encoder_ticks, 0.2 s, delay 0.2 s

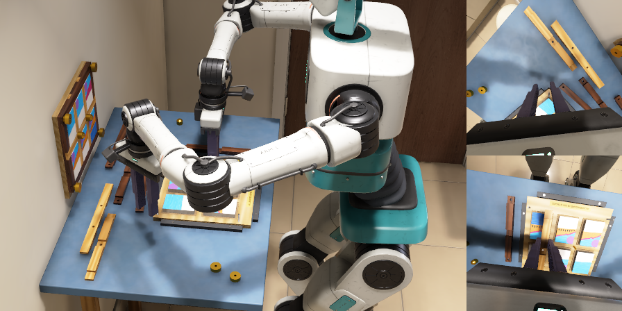R joints 77 25 -89 112 -102 91 -93, 367 -59 66, 0 -1 -100, 0 100 -1, 19. L joints 82 34 -89 90 -97 86 113, 496 156 73, -1 0 -100, 83 -55 0, 31. Torso joints 308. Base. Camera 174 1424 1207, 8 -79 -60, -99 -11 1
2926,2337,1033,3327,882,3078,991,19,2978,2429,1033,3072,950,3029,3336,31,308,0,0,2048

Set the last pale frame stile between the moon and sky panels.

2920,2299,1030,3322,876,3078,1024,9,2969,2459,1050,2879,953,3017,3356,31,308,0,0,2048
